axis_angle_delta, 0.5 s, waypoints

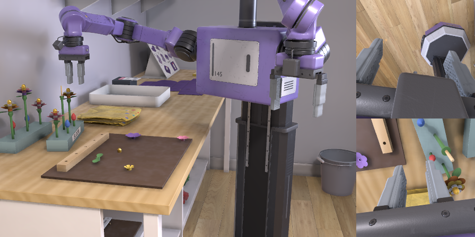R 470 -431 223, 0 -1 -100, 52 -86 1, 31. L 455 402 254, 0 0 -100, 0 -100 0, 94. Base. Camera 1353 845 484, -72 -64 -26, -67 74 0

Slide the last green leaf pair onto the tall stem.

right position: 5.6 15.4 -12.2; rotation: 0.08 -0.04 1.00 4.8
left position: 0.0 0.0 0.0
base: 0.0 0.0 0.0
